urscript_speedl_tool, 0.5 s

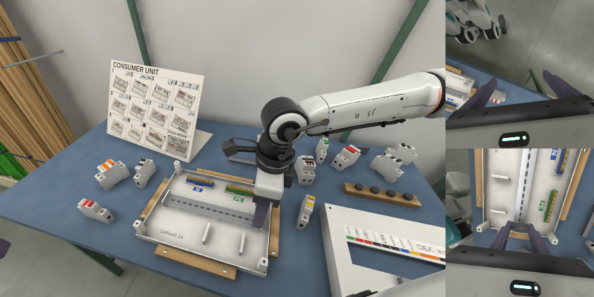R 91 416 227, -2 100 -7, 27 7 96, 47. L -425 309 85, 0 100 0, -95 0 -30, 128. Base. Camera 472, 0 67 75, 100 0 0

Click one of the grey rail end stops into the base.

speedl(in_tool([-0.007, -0.007, 0.019, -0.06, -0.02, 0.00]), a=5) # right
rq_move(181) # right
speedl(in_tool([0.000, 0.000, 0.000, 0.00, 0.00, 0.00]), a=5) # left
rq_move(0) # left
set_base([0.000, 0.000, 0.000])
